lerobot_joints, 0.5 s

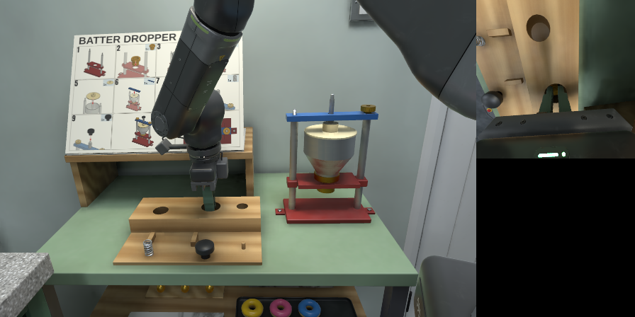R joints 21 61 79 -6 37 -36, 559 -272 44, 2 -8 -100, 35 -93 8, 9. Torso joints 516. Camera 246 261 392, 38 -85 -36, -92 -40 -4
{"j1.pos": 20.6, "j2.pos": 60.6, "j3.pos": 79.3, "j4.pos": -6.3, "j5.pos": 37.3, "j6.pos": -36.2, "grip.pos": 8, "t1.pos": 515.6}

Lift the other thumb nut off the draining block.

{"j1.pos": 16.8, "j2.pos": 55.4, "j3.pos": 84.7, "j4.pos": -19.9, "j5.pos": 33.2, "j6.pos": -21.5, "grip.pos": 0, "t1.pos": 515.5}
